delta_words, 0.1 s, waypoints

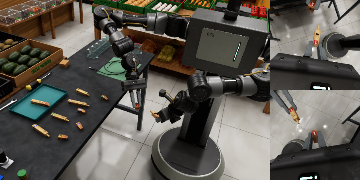R 62 730 881, 21 76 -61, -94 -1 -33, 18. L 167 729 791, -32 84 44, 80 0 60, 17. Camera 843, 4 59 81, 100 -7 0

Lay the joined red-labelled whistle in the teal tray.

R right 30 up 4 near 3 ccw 13 close 18 L down 1 tipnear 1 close 17
